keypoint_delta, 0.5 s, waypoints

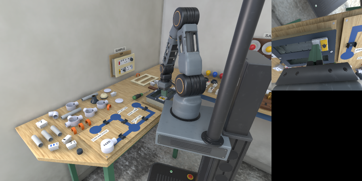R 200 536 972, 0 100 0, -65 0 -76, 0. Base. Camera 626, 0 46 89, 100 0 0

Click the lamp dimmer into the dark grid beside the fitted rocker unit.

R406493494525500531472500471 B500500500
